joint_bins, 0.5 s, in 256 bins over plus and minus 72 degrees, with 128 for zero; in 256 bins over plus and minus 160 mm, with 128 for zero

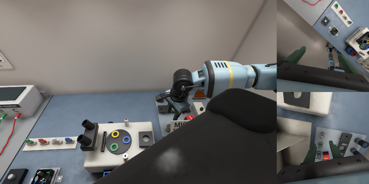R joints 81 79 -91 124 -104 75 -37, 326 -378 145, 0 1 -100, 99 -11 0, 42. L joints 113 68 -76 120 107 -109 56, 348 326 405, 0 -1 -100, 0 -100 1, 110. Torso joints 504. Base. Head -32 44. Camera 101 -44 653, 61 -38 -69, -53 -85 0

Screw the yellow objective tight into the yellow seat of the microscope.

125 127 126 126 124 124 129 97 128 128 128 128 128 128 128 255 128 128 128 128 128 128
